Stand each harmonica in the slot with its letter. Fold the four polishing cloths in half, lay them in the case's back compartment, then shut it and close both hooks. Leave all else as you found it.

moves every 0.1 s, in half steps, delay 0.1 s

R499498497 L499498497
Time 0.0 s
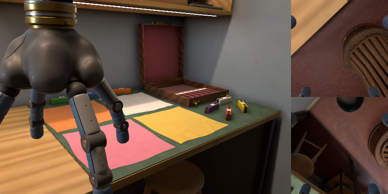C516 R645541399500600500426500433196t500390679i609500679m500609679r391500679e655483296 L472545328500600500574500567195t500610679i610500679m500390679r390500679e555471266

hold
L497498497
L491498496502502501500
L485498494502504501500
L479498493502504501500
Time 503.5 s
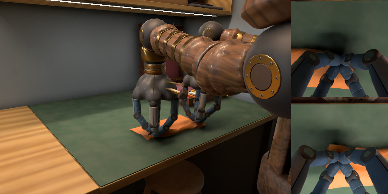C516 R549572442493600497401494512006t500486675i511499674m500511675r488500674e643514393 L511573416505600507487507401007t500514676i511501675m499487676r489499675e543508314

R500498498498500500500
R500496498 L500498498498500500500
L502498498
R500498498 L502496500t500497499i497499499m501504498r503501499
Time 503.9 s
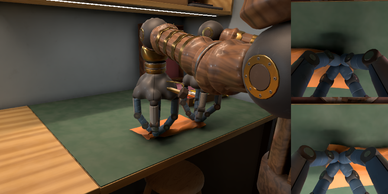C516 R548572442494600496401494512006t500486675i511499674m500511675r488500674e642514393 L511572416506600506488506401007t500514676i511501675m499487676r489499675e542508314

R500498498500500498500t500503499i496501498r505500498 Lt500503501i504499502m501497501r496501502
R500496498t500501500i499501500m500499499r502500499 L500496500500500498500t500506502i509499503m501493503r491501503
R498496498t500495502i507501503m500506502r494500502 Lt500506502i510499503m501492503r491501503
Rt500491503i512501505m500511504r489500504 Lt500507501i509499502m500492502r491500502
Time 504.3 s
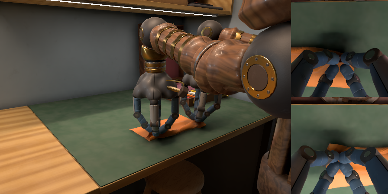C516 R548571442494600496401495512007t500486676i511499674m500512675r488500675e642514394 L511572416506600506488507401016t500518678i516501677m500483677r483500677e542508314

R500498498t500493503i510500504 L502498498t500503500i505499501m500496501r496500501
R500496498498500500500t500493501i509500502m500509502r491500502 L502496498t500505500i505500500m500495500r495500500
R500494498t500497500i504500501m500504501r496500501 L502494500t500503500i503500500m500497500r497500500
R498492500t500495500i506500500m500506500r494500500 L500492502498500498500t500505500i505500500m500495500r495500500
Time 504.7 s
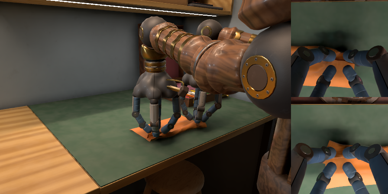C516 R548571442495600496401495512028t500476679i523500679m500523679r477500678e641514394 L512571416507600506488507401028t500524679i524500679m500476679r477500678e542508315

R496488501498500500500t500498500i503500500m500503500r497500500 L500488502t500502500i503500500m500497500
R495482503496500497500t500495500i506500500m500505500r495500500 L499484504496500497500t500504500i505500500m500495500r495500500
R493480507494500497500t500497500i503500500 L499480506497500495500
R488482510492500497500t500495500i505500500m500505500r495500500 L497482510497500493500t500505500i505500500m500495500r495500500
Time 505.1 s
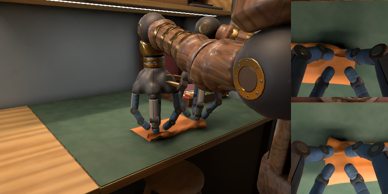C516 R547568443496600494401496512037t500472679i528500679m500528679r472500678e639515395 L512568417508600504488505401037t500528679i528500679m500472679r472500678e541509317

R484484514492500497500 L494486515495500493500
R479492519492500497500 L489492521493500495500
R474498526493500495500 L486496526493500495500
R471502532491500495500 L483502530491500493500
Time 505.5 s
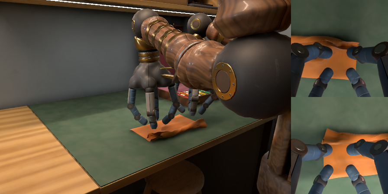C516 R543565447498599488401500512045t500468679i532500679m500532679r468500678e631516399 L510566421513599500488501401045t500532679i532500679m500468679r468500678e537512324

R469504532491500495500 L481504531491500493500
R474504526493500495500 L484504528493500495500
R479504521494500497500 L489504521495500495500
R488502512 L494502511
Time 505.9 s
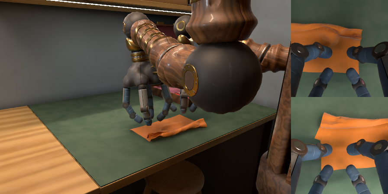C516 R537566453502598481401505512045t500468679i532500679m500532679r468500678e619516406 L506567428518598493488495401045t500532679i532500679m500468679r467500678e529515335

R495500503500500500500
R500498500 L502498500500500500500
hold
hold
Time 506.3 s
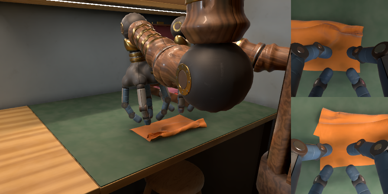C516 R536567455503598480401505512045t500468679i532500679m500532679r468500678e616516407 L506567429519598493488495401045t500532679i532500679m500468679r467500678e527515338

hold
hold
R500500498 L500500498
R500502498 L500502498
R500506500 L500504498
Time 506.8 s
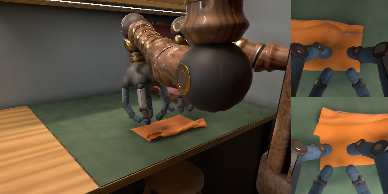C516 R535567455503598480401505512045t500468679i532500679m500532679r468500678e616516407 L505567429519598493488495401045t500532679i532500679m500468679r467500678e527515338

R500508500 L500508498
R498512500 L500512500
R498516500 L500516500
R498516502 L500516500
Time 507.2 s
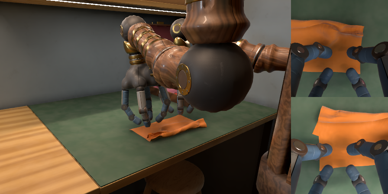C516 R535569455503598480401505512045t500468679i532500679m500532679r468500678e616516407 L505569429519598492488495401045t500532679i532500679m500468679r467500678e527515338

R498514502 L500516500
R498512500 L498512500
R498510498 L498508500
R498506498 L500506500
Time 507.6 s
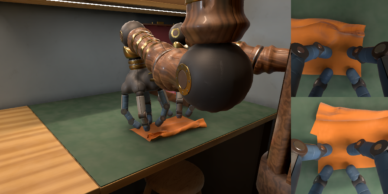C516 R534572455503598480401505512045t500468679i532500679m500532679r468500678e615516408 L505573430519598492488495401045t500532679i532500679m500468679r467500678e527515337

R500502500
L502500498
hold
hold
hold
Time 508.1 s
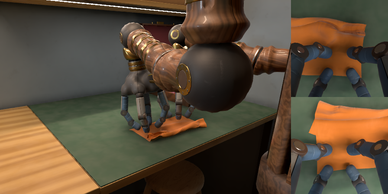C516 R534573456503598480401505512045t500468679i532500679m500532679r468500678e615516408 L505574430519598493488495401045t500532679i532500679m500468679r467500678e527515337

R502500498 L500500498
R502504498 L500504498
R500504498 L502506498
R500502498 Lr500500501
L502504498
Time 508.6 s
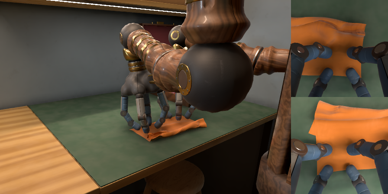C516 R534574455503598480401505512045t500468679i532500679m500532679r468500678e615516408 L505574430518598493488495401045t500532679i532500679m500468679r468500678e527515337

R500502500r500500501 L502504500r499500502
R495502503 L499504504r498499502
R493502505r499501501 L497502506
R493502507 L493504509
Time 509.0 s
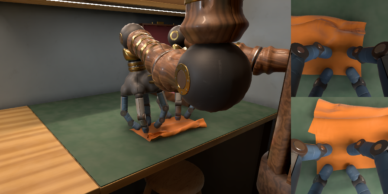C516 R533574456503598480401505512045t500468679i532500679m500532679r470498678e615515408 L504574430518598493488495401045t500533679i532500679m500468679r471502678e527515338

R490502511r496504502 L490504511r495497502
R488502514 L488502514r493496503
R485504516r494504503 L485504516502500500500
R483504518r493505503 L483504520r491496504
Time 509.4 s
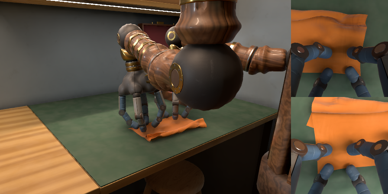C516 R531575459503598480401505512045t500468679i532500679m500532679r472498677e612515410 L502575433518598492488495401045t500532679i532500679m500468679r473502677e525516341

R481504519r491506504 L481504519r489495504
R481504519502500502500r489506504 L481506519r487495505
R483504520r487507505 L481506521r486495505
R483504520r486507505 L481504521502500500500m499499501r484494506
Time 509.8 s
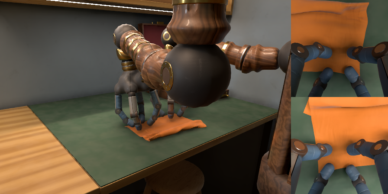C516 R527575462502598481401505512045t500468679i532500679m500532678r474498676e608514412 L498575437518598493488495401044t500533679i532500679m501469678r474502676e522516344

R481504521r484507506 L481506521r482494507
R481506521r483507506 L481506521m499498501r481493507
R481504521r482507506 L481506521r480493507
R481506521502500502500r480508507 L478506523502500500500m498497501r478493507
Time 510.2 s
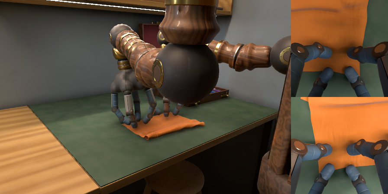C516 R523575467502598481401505512044t500468679i532500679m500532678r474499676e603513415 L494575441518598493488495401044t500532679i532500679m501469678r474502676e518516349

R481506521r480508507 L478508523r477493508
R481504521r478508507 L481508521r476492508
R483506522r477508507 L478506523m498497502r474492509
R481506521r476509507 L478506523502500500500m498497502r473492509
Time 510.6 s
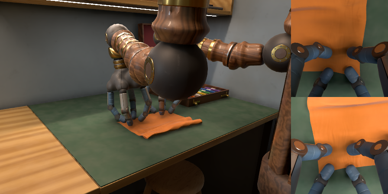C516 R520575471502598481401504512045t500468679i532500679m500532678r473499676e599512418 L490575446518598494488496401044t500532679i532500679m500469678r474501676e515516353

R481506521r475509508 L479508521m498497502r472491509
R481506521502500502500r475509508 L479508521r471491508
R481506521r474510508 L481508521r470491508
R483506522r474510508 L478506523502500500500m498497501r469491508
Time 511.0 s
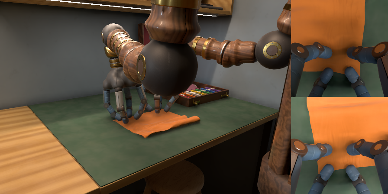C516 R516575475501598482401504513045t500468679i532500679m500532678r471499677e595511421 L486575450517598494488496401045t500532679i532500679m500468679r472501677e511515357

R483506522r473510508 L478508523r469491508
R480506523r473511508 L478508523m500499500r469491508
R481506521r473510508 L478508523502502500500
R480506523r472511508 L481506521m501501499r469491508
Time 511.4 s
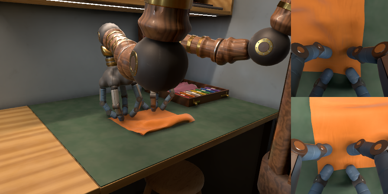C516 R512575479502598482401504513045t500468679i532500679m500532678r470499678e591509424 L482575455517598495488497401047t500532679i532500679m499466680r470501678e508514362

R480506523 L481506521502500500500
R481506521502500502500r472511507 L479508521m501501499r469491507
R481506521r472511507 L478508523r470491507
R483506522 L478506523
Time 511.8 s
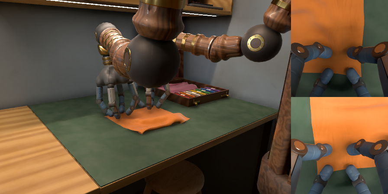C516 R508574484501599483401504513045t500468679i532500679m500532678r468500679e586507428 L478574459516599495488497401045t500533679i532500679m500468679r468500679e505514365

R480506523500498502500 L479508521r471491507
R481506521 L478508523502500500500
R481506521 L478506523r472491507
R483506522r477509505 L479506521
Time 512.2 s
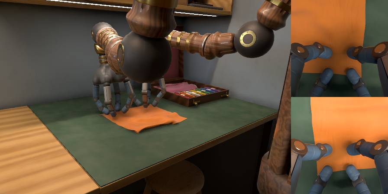C516 R504574488501599483401503513045t500468679i532500679m500532678r465501680e582504431 L474574464516599495488497401045t500533679i532500679m500468679r466500679e501512370

R483506522 L479508521r474492506
R482506524501500504500r478508505 L481508521
R483506522r480507505 L478506523r475493506
R483506522r481506505 L481506521502502500500r476493506
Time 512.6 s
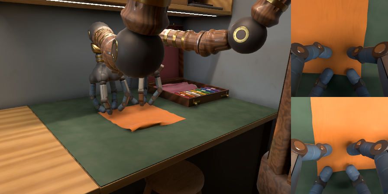C516 R500574492500599484401502513045t500468679i532500679m500532678r464502680e578501435 L470574468516599495488497401045t500533679i532500679m500468679r465499680e498511374

R483506520 L481506517r477494506
R485504516r483505504 L483506516502500498500
R488504514 L486506514502500498500r479495505
R492504511r485504504 L488506510
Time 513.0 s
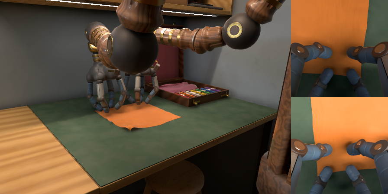C516 R497574496500599484401502513045t500468679i532500679m500532678r463503681e575499438 L466574472516599496488498401045t500533679i532500679m500468679r464498681e495509378

R493504509r486504504 L491506509502500500500r480495505
R495504507r487503504 L493506507r481496504
R497504506r488503503 L495504505r482496504
Rr489502503 Lr483497504
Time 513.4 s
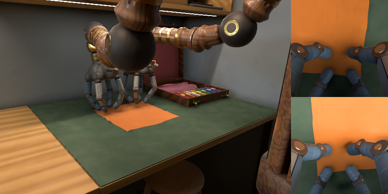C516 R495574498500599484401502513045t500468679i532500679m500532678r463502680e573497440 L465574474515599497488498401045t500533679i532500679m500468679r464498681e494508379

Rr490502503 Lr485497504
Rr491501503 Lr486498504
Lr487498503
Rr492501503 Lr488498503
R502502500r493500503 Lr490499503
R502500500r494500502 L498504500
R502498500 L498500498r491499503
R504494499r495499501 L501496496r492500503
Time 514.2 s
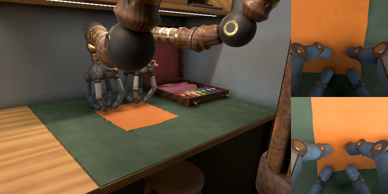C516 R495574498500599484401502513045t500468679i532500679m500532678r464502681e573497440 L464574474515599497488499401045t500533679i532500679m500468679r463498680e493508380

R507490495502500502500t500499500i501500500m500502500 L505492493t500501500i501500500m500499500r492500502
R512490488r501499499 L510492487r494501501
R517490480502500502500t500497500i504500500m500504500r503499498 L517492478502500500500t500503500i503500500m500497500r497502499
R522494473502500502500t500497500r504499497 L524494473504500503500r505502497
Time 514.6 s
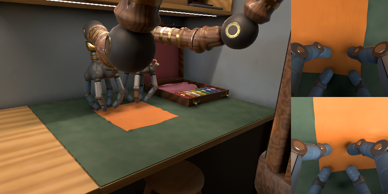C516 R496572497499599485401501513047t500467679i533500679m500533678r460501681e575499438 L465573473516599497488499401047t500533679i533500679m500467679r456498683e494509378

R525496467502500502500t500496500i505500500m500504500r501499498 L527496470504500503500t500504500i505500500m500496500r505501497
R527498468504500503500t500497500 L529496470504500503500r505501497
R525500471t500496500i504500500m500504500r497500500 L527498472t500504500i504500500m500496500r501500499
R520502475502500502500 L522502475502500502500
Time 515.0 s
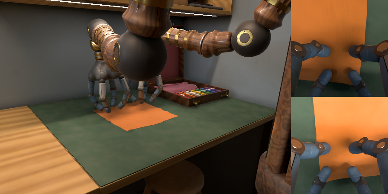C516 R501571491497599487401498513055t500463679i537500679m500537678r463500679e582504431 L470571466514599500488502401054t500537679i537500679m500463679r461500679e500512370

R515504482 L517506482
R512510486 L512510488r499500500
R507510491 L509510491
R505510493 L507510493
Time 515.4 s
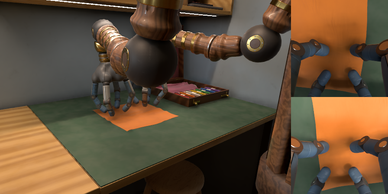C516 R504572487496599488401497513060t500460679i540500679m500540678r460500679e587507428 L474573462513599501488502401060t500540679i539500679m500461679r461500679e504514366

R505508495 L505506497
L503504496
R502502498
hold
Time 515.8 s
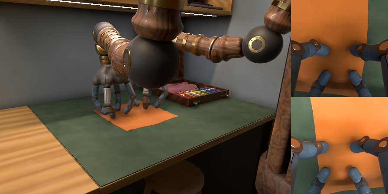C516 R505574486496599488401497513061t500460679i540500679m500540678r460500679e588507427 L474574462513599501488502401060t500540679i539500679m500461679r461500679e505514365

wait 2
L502502498r499501500
R502502498 L502504498
Lr499502501
R502502498
Rr499500501 L504502499
R503502496 L505502497
R505502495 L505502495
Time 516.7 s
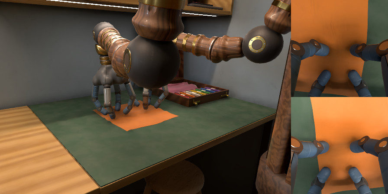C516 R505574486496599488401497513061t500460679i540500679m500540678r461500678e588507427 L474574462512599501488502401060t500540679i539500679m500461679r461500678e505514365

R507502493 L507502493r499502501
R507504491500500500500 L509504491
R508504489 L510502489
R510502487r501497501 L510502485500500498500r500503501
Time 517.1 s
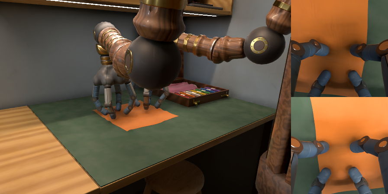C516 R505574485496599489401497513060t500460679i540500679m500540678r459502679e589508426 L475574461512599501488503401060t500540679i539500679m500461679r459499679e506514364

R512504486 L510504485
R512504488500500502500r502496500 L510504487500500500500r500503501
R512502488 L510502487500500500500
R510502487r502495500 L510502487502500500500r501504500
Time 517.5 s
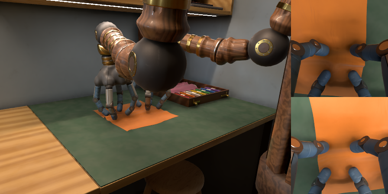C516 R507574483495599490401496512061t500460679i540500679m500540678r459502679e591509424 L477574459511599502487503401060t500540679i539500679m500461679r459499679e508515361

R510502489500500500500 L510504489r501504500
R509502491 L509504491
R507502493r501497500 L507502491
R505502495500502502500 L507502493r501503500
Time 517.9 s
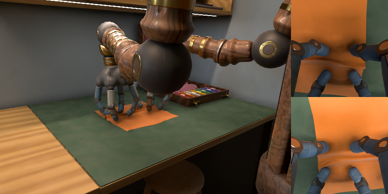C516 R508574481494599491401496512061t500460679i540500679m500540678r460500679e593510422 L478574457511599503487504401060t500540679i539500679m500461679r460500679e510515359

L505504495500498500500
R505502497500500500500
L505502497500500498500
Rr501498499
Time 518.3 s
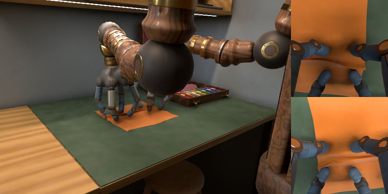C516 R509574481494599491401495512061t500460679i540500679m500540678r460499679e594510422 L478574457510599503488505401060t500540679i539500679m500461679r460501679e510515358

hold
Lr501501500
R504502501498502500500r500499500 L503504496500500500500
R502502500 L503506496
